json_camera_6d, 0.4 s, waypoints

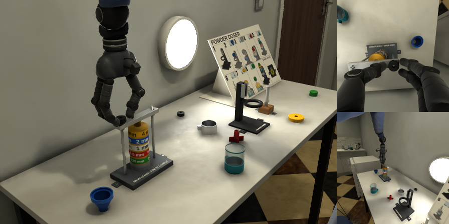R -126 6 963, 2 92 40, -76 28 -59, 31, tips 0 -28 177, 15 26 179, -15 26 178. Base. Camera 604, -2 -91 -41
{"arm": {"position": [-0.126, 0.006, 0.963], "rotation": [0.647, 0.292, -0.704, -0.762, 0.277, -0.586], "gripper": 0.031, "thumb": [0.000, -0.028, 0.177], "index": [0.015, 0.026, 0.179], "middle": [-0.015, 0.026, 0.178]}, "base": [0.000, 0.000, 0.000]}

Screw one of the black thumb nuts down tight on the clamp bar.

{"arm": {"position": [-0.128, 0.005, 0.964], "rotation": [0.997, 0.004, -0.077, -0.072, 0.404, -0.912], "gripper": 0.031, "thumb": [0.000, -0.028, 0.177], "index": [0.015, 0.026, 0.178], "middle": [-0.015, 0.026, 0.178]}, "base": [0.000, 0.000, 0.000]}
